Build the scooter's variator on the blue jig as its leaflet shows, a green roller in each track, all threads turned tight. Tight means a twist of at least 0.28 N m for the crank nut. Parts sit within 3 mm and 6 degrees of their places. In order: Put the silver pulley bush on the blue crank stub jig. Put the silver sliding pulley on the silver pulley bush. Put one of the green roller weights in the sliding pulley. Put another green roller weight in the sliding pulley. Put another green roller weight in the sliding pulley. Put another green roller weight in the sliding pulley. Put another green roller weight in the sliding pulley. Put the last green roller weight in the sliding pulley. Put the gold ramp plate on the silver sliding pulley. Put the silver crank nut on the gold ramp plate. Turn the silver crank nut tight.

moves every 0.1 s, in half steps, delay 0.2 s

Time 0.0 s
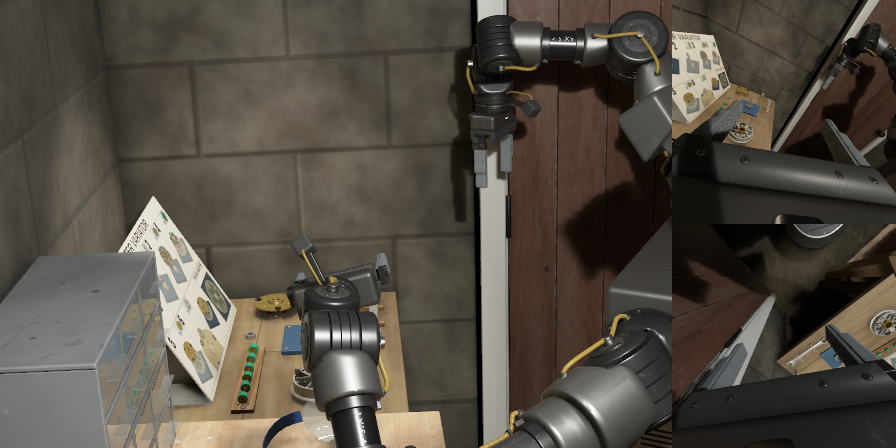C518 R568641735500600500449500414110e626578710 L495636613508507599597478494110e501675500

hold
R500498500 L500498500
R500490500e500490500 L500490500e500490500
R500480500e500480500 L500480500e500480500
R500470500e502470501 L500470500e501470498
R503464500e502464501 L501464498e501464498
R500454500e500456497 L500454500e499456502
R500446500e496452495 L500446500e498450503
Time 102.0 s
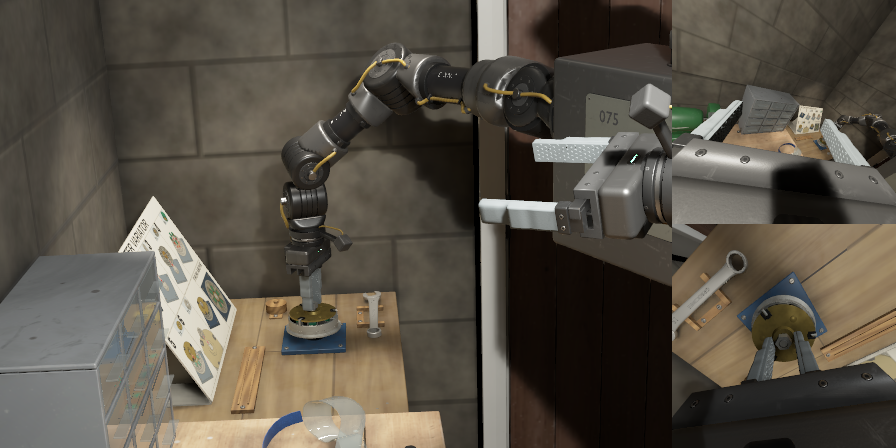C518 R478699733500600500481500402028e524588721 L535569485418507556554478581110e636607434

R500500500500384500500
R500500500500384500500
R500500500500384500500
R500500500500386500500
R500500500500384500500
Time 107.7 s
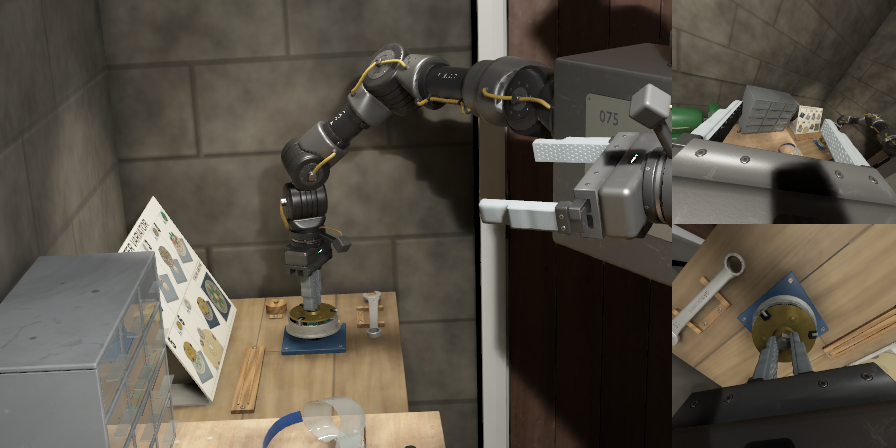C518 R478699733500600500449500414018e524588720 L535569485418507556554478581110e636607434

hold
hold
R500500500500500500500
hold
R500500500500500500510
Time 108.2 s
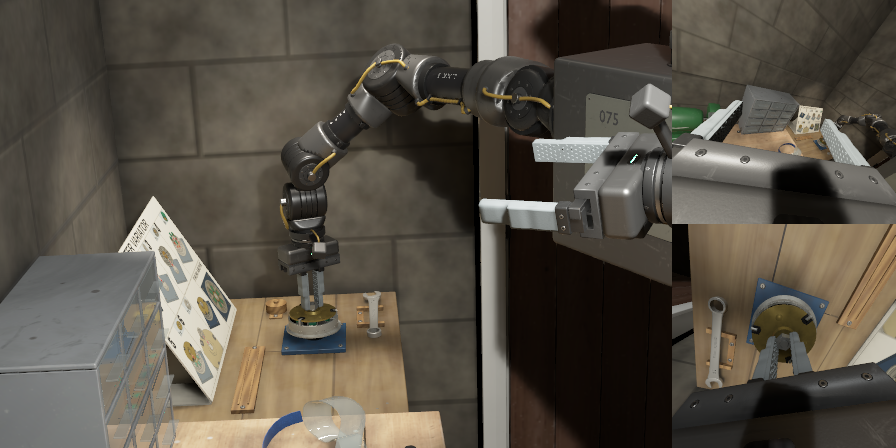C518 R478699733500600500413500451018e524588720 L535569485418507556554478581110e636607434

hold
hold
hold
R500500500500476500500
R500500500500434500500
R500500500500400500500
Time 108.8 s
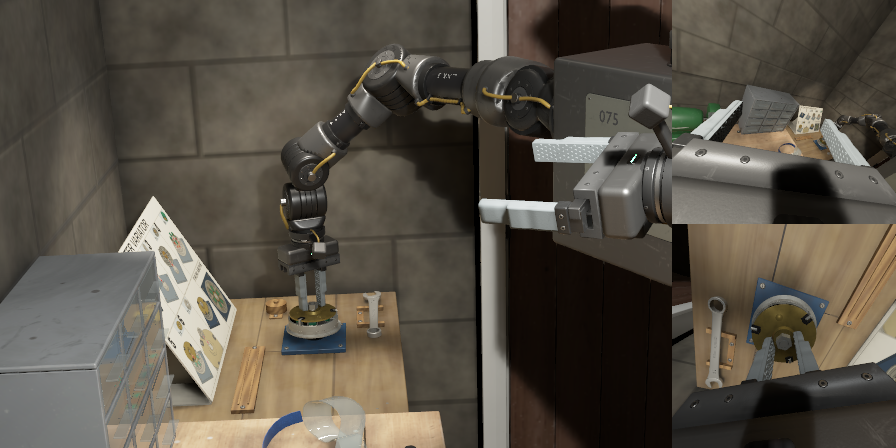C518 R478699733500600500415500447028e524588720 L535569485418507556554478581110e636607434

R500498500500386500500
R500498500500384500500
R500500500500386500500
R501500498500384500500
R501500498500384500500
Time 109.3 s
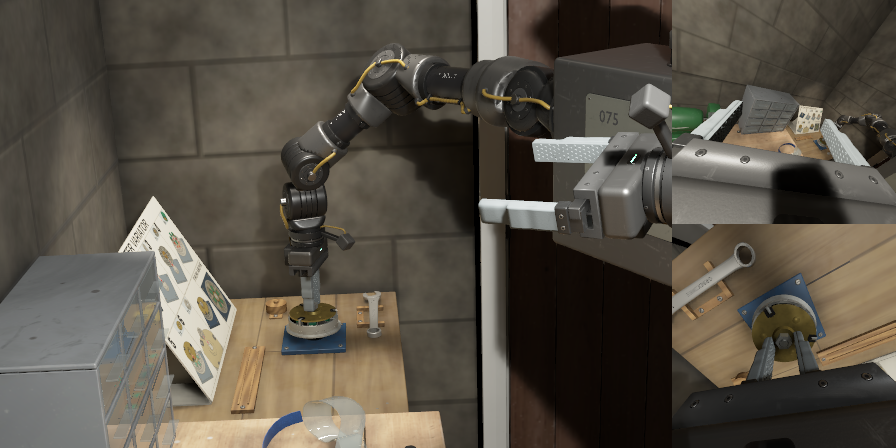C518 R478699733500600500483500402028e524588720 L535569485418507556554478581110e636607434

R500500500500384500500
R499500502500386500500
R500500500500384500500
R500500500500384500500
R500500500500384500500
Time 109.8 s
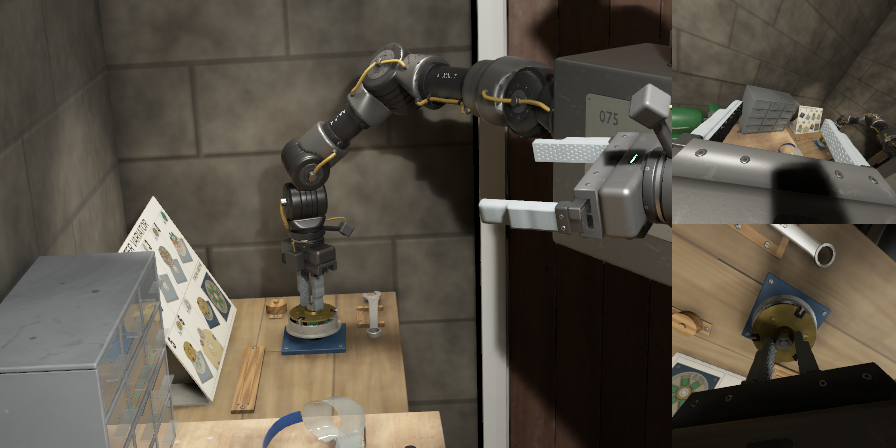C518 R478699733500600500573500432028e524588720 L535569485418507556554478581110e636607434

R500498500500386500500
R501500498500384500500
R502500501500384500500
R500500500500386500500
R500498500500384500500
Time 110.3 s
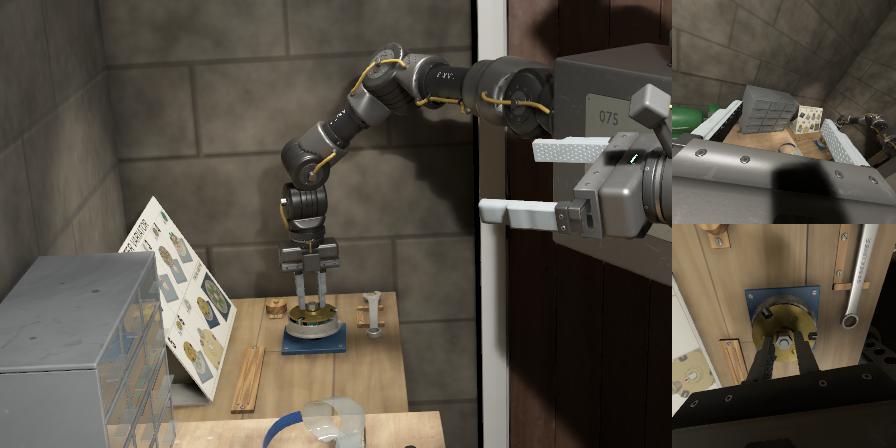C518 R478699733500600500594500535028e523588720 L535569485418507556554478581110e636607434

R500500500500384500500
R500500500500386500500
R500500500500384500500
R500500500500386500500
R500500500500384500500
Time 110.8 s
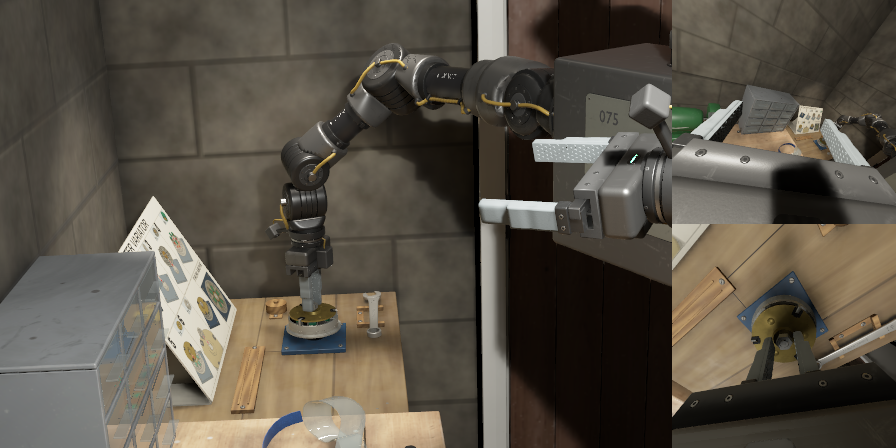C518 R478699733500600500521500598028e523588720 L535569485418507556554478581110e636607434

R500500500500386500500
R500500500500384500500
R500498500500384500500
R500498500500406500500
R500500500500446500500
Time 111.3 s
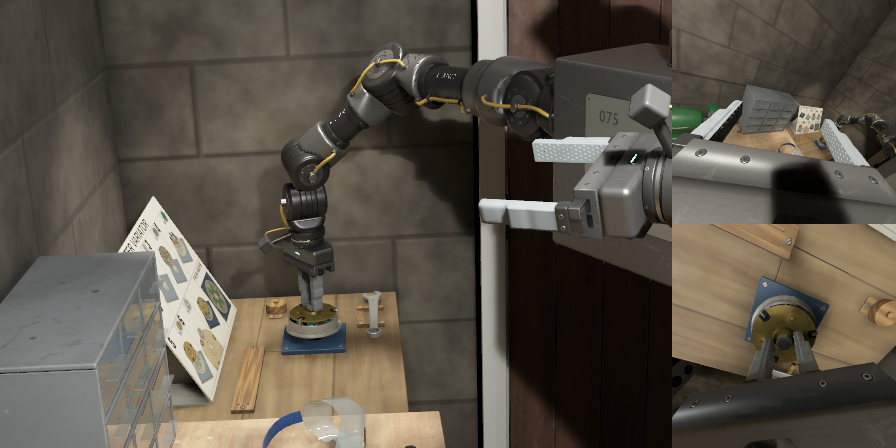C518 R478699733500600500437500577028e523588720 L535569485418507556554478581110e636607434

R500500500500480500500
hold
hold
R500500500500500500472
hold
hold
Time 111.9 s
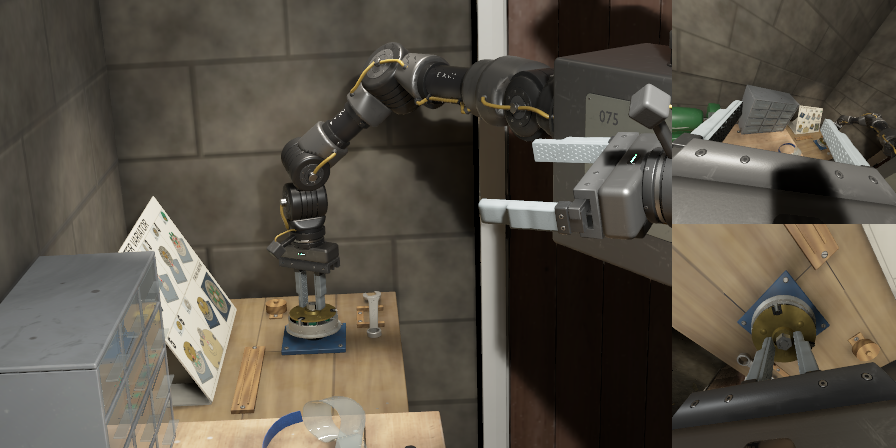C518 R478699733500600501414500551028e523587720 L535569485418507556554478581110e636607434

hold
R500500500500508500500
R500500500500544500500
R500500500500586500500
R500500500499610502500
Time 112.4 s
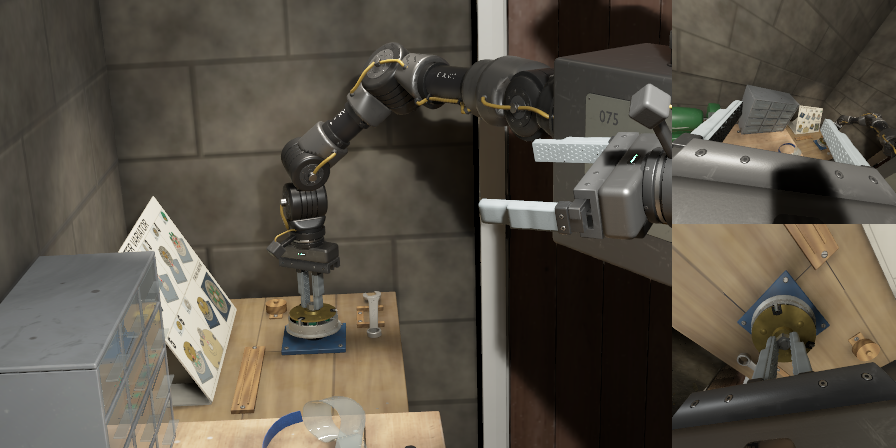C518 R478699733500600501416500555018e523587720 L535569485418507556554478581110e636607434

R500500500499616502500
R500500500500616500500
R500500500500616500500
R500500500500618500500
R500500500500616500500
